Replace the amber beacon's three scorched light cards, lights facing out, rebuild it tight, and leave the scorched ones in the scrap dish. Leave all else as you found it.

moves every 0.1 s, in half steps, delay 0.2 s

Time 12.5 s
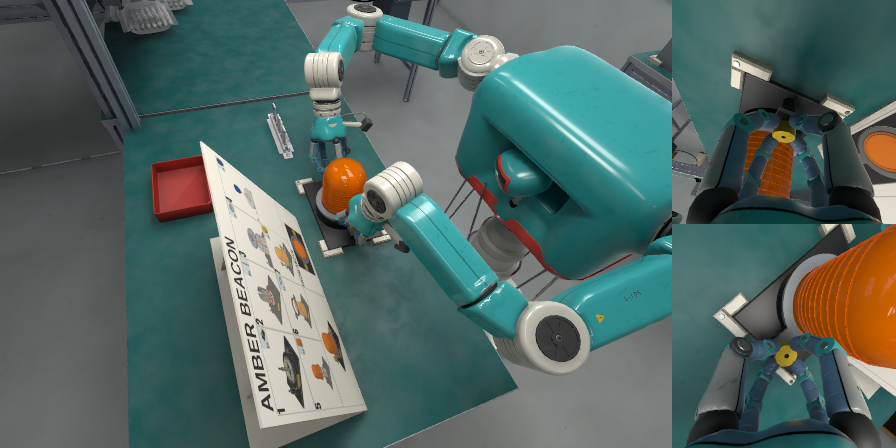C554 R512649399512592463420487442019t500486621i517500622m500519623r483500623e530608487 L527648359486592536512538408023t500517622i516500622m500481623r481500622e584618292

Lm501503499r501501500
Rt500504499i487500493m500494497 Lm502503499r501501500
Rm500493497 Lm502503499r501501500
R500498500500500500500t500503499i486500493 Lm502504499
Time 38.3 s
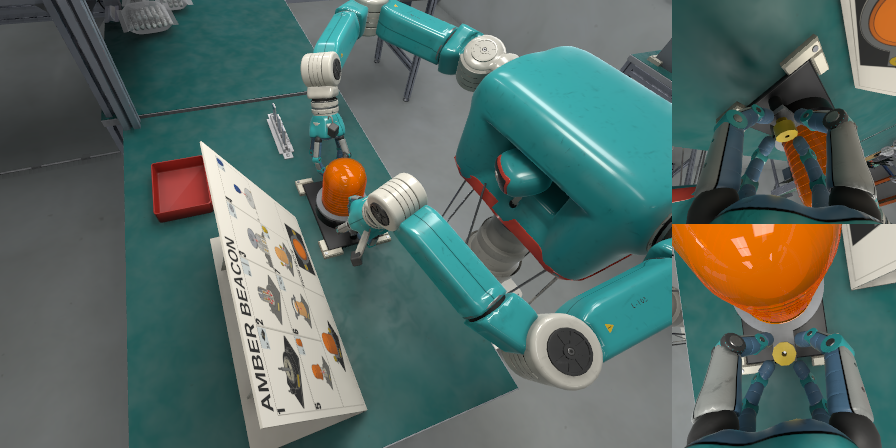C554 R512649399515588456434542562036t500476623i525500623m500525624r476500623e532597490 L527647359484588544403495475035t500524623i524500623m500476623r476500623e586617286

R502496502514592453500 L502498502482600549500
R502496502516594453500e502484500 L502498500482600551500
R502496500516594453500 L502496500482600551500
R502498500514594453500 L502496500482596549500e500504500
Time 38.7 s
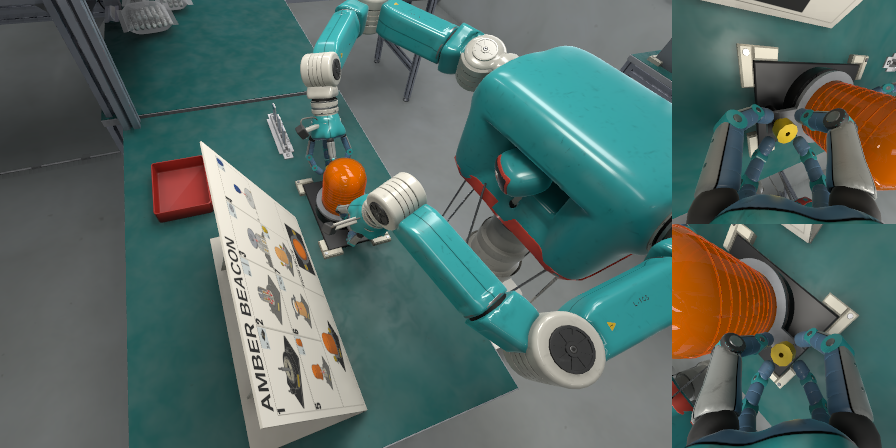C554 R512649400515588455505545589035t500476623i525500623m500524624r476500623e533595490 L526648359484588544420462547036t500525623i524500623m500476623r476500623e586616286

R500498500514594453500 L502498500485582541500
R502498502514590453500 L502498502489564530500
R502496500513580460500 L502496500493536518500
R502498500511562470500
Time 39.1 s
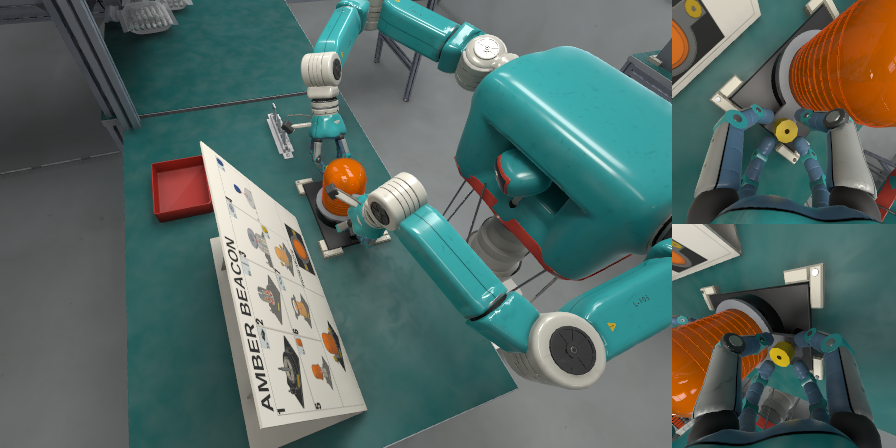C554 R512649399514588455573521565035t500476623i525500623m500524624r476500623e533593490 L527648359484588544480453586036t500525623i524500623m500476623r476500623e586616286

R500498500507536484500
R502496500502512494500 L500498500500500500500
hold
hold
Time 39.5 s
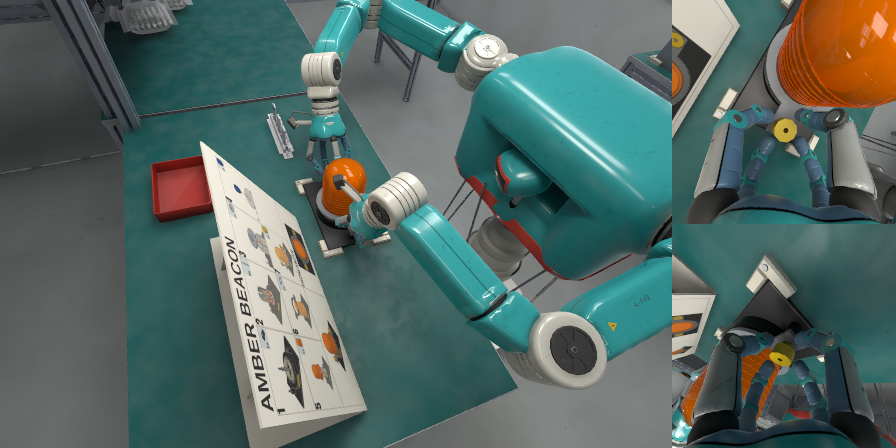C554 R512649399514588455594502533035t500476623i525500623m500524624r476500623e533592490 L527647359483588544491454589036t500525623i524500623m500476623r476500623e586616286

R500498500502494504500t500504500i496500500m500495500r505500500 L502496502498494496500t500497500i497500500m500504500r504500500
R500496500504488508500t500505500i495500500m500494500e496494492 L502496502496488492500t500496500i496500500r505500500
R502496500504482512500t500505500i495500500m500494500r506500500 L502496502496482490500m500505500
R502498500504476514500t500501499i499500499m500498499r502500499 L502496502498476486500t500496500i496500500m500504500r504500500
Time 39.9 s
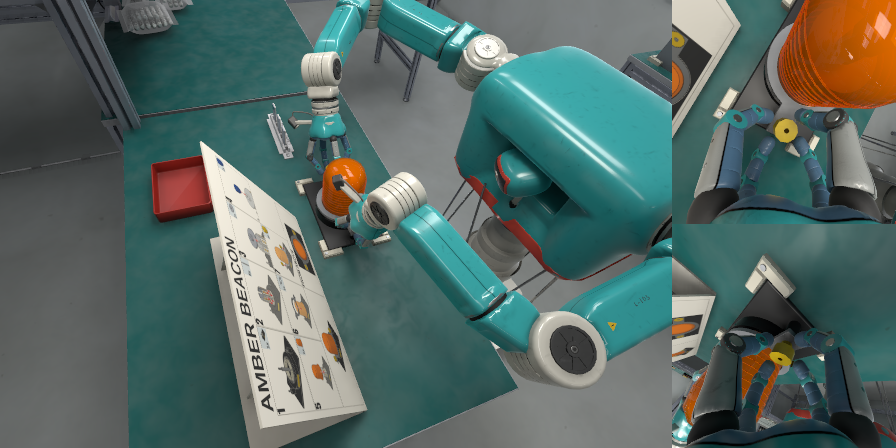C554 R512649399514589456593503536032t500477623i523500623m500523624r477500623e532592489 L527647359484589542488455589033t500523623i523500623m500477623r477500623e585615287

R502498500503460520500t500503498i495500498m500494497r507500497 L500498502499462480500t500499499i498500499m500503499r503500499
R502496500499444526500r505500497 L500498500501446474500t500495498i493500497m500507497r507500497
R502496502493422534500r505500498 L502496500507426468500
R502496502489404540500t500502500e498504498 L502496502511410464500e500500502
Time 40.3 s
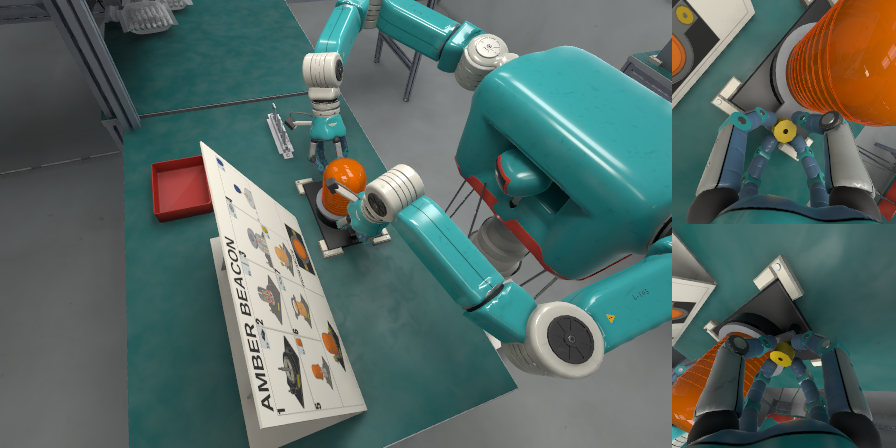C554 R512649399512591461581513557023t500481622i519500622m500517622r481500623e531592487 L526648359486592538462460583025t500520622i519500622m500482623r482500623e584613289

R502498502487394542500i499500500m500498500 L502496500513402464500i497500499
R502498502485392543500t500503499m500499500r503500499 L502496500515400461500t500498499i499500500m500501499r502500499
R500498502485392543500 L500496500515402461500m500501500r503500499
R502498500486392545500r501500500 L500496500515402461500t500498500
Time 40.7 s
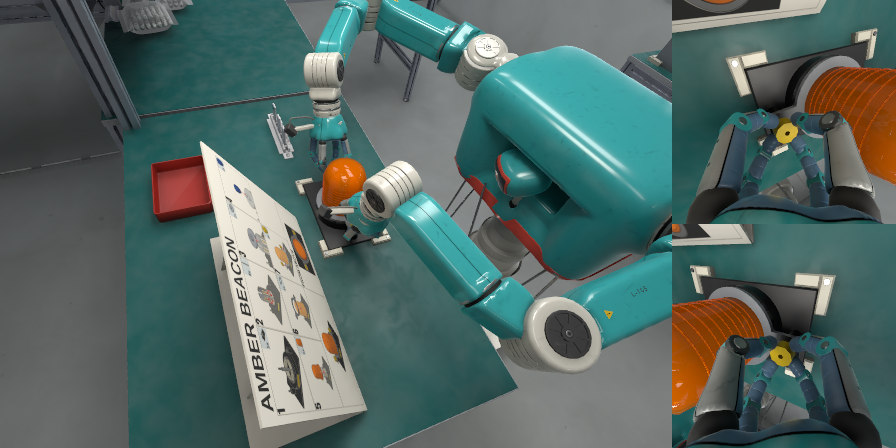C554 R512649399512592463518535592022t500480623i518500622m500516622r482500622e531594487 L527647359486592536411472537022t500519622i517500621m500484622r483500622e584613290

R502498500486392545500e498506500 L502496500515402461500t500499500r505500498
R502498500485392543500 L502498500515400461500m500502499
R502496500485392543500i498499499m500499500r502500499 L502498500513400462500r506500497
R502496502485390543500 L502498500513402462500
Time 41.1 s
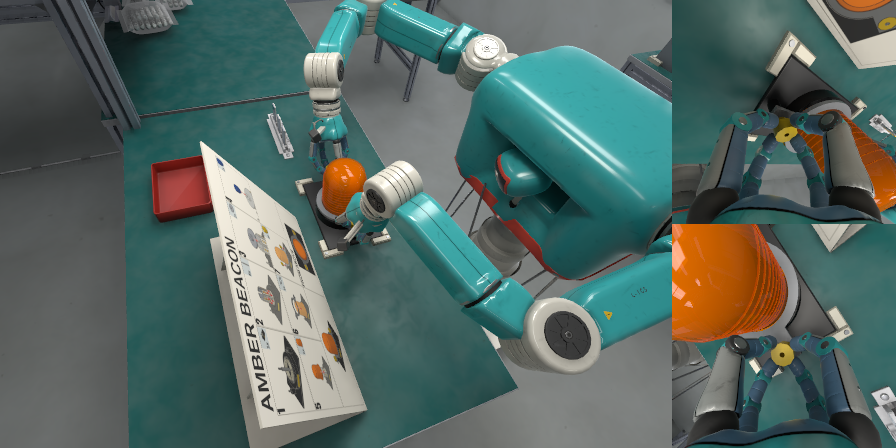C554 R512649399512592463437536569022t500481623i518500622m500516622r483500622e531596487 L527647359486592537406500465022t500518622i517500621m500483622r481500623e584614290

R502498502486390545500 L500498498515402461500t500499500i498500500m499503499r507500497
R502496500486392545500i495499498m500497499e500506500 L500498498515400461500t500498499i497500499m499504498r507500497e502514502
R502496500486392545500i495499498 L502496498515400459500m499505498r507500497
R502496500487394542500i494499497 L502498498515404461500m499506497
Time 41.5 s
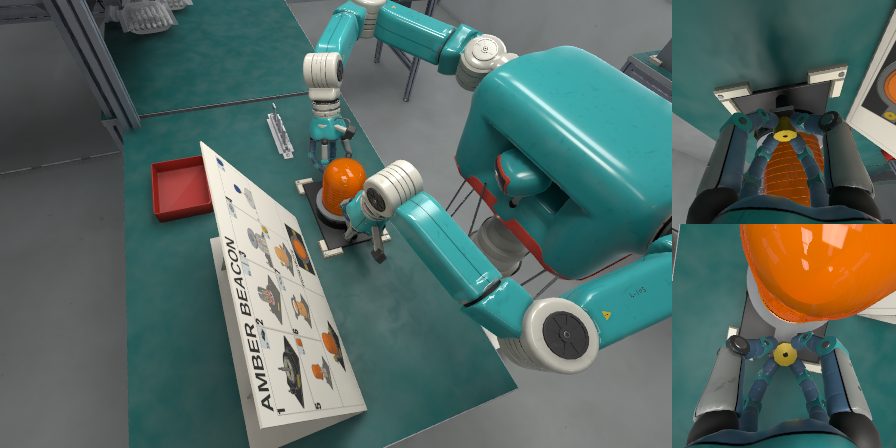C554 R512649399512592463401512497022t500482622i520500623m500517623r484500621e531598487 L526647359486592536456527414022t500518622i517500622m500482622r482500622e584615290

R502498502489410536500t500501500i494499497r501500500 L502498500513416468500m499506497r506500498
R502496502491432526500i494499497m501496498 L502496500509434476500i497499499m499506497r506499498
R502496502494462514500m501495498r502500500 L502496500506462486500i497499499m499506497r505499498
Ri494500498m501494497r503500499 Li497499499m499507497r505499499
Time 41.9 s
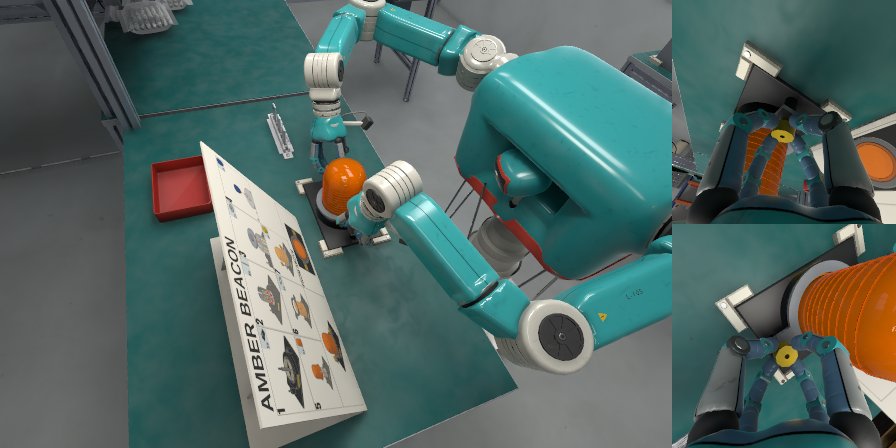C554 R512649399512592463427483434021t500483622i519500622m500517623r483500622e530600487 L526647359486592537525539411022t500517621i517500622m500482623r483500622e584616291

R502496502500498502500m501493497r504500499 L502498500502498498500i496499499m499507497r504499499
Rm501493497 Li496499499m499507497r504499499
Rt500501499i494500497m501494497r504501498 Li496498498m499507496r504498498
Ri495500498m501495498r503501499 Lt500500501i497499499m499505498r503499499
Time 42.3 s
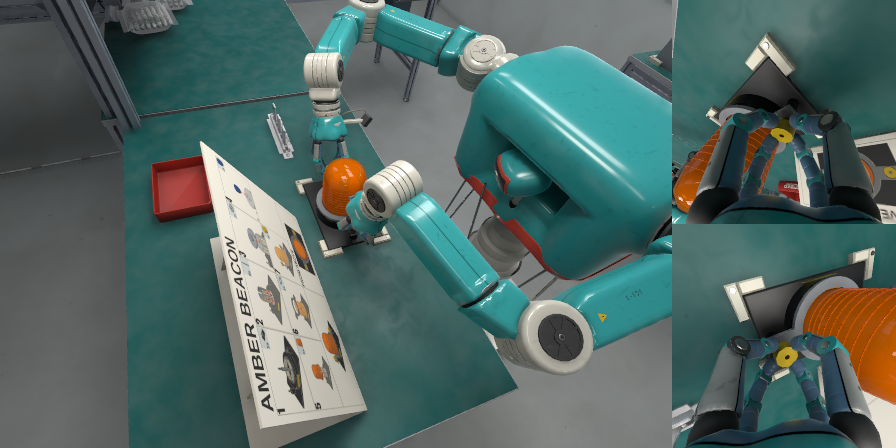C554 R512649399512592463436479426021t500483622i519500622m500517623r484500622e530601487 L526647359486592537536539415022t500517621i517500622m500482623r484500622e584616291

R502498502498506496500t500501500i498500500m500498500r501500500 L502498500502504504500t500500501i499500499m500502499r501500499
R502498504496510494500t500499500i501500500m500501500r499500500 L502498498504508506500t500501500i501500500m500499500r499500500
R502498504494512492500t500497501i502500500m500502500r498500500 L502498498506512508500t500502499i502500500m500498500r498500500
R502498502494518490500t500496501i503500500m500503500r496500500 L502498500504516510500t500504499i504500500m500497500r497500500
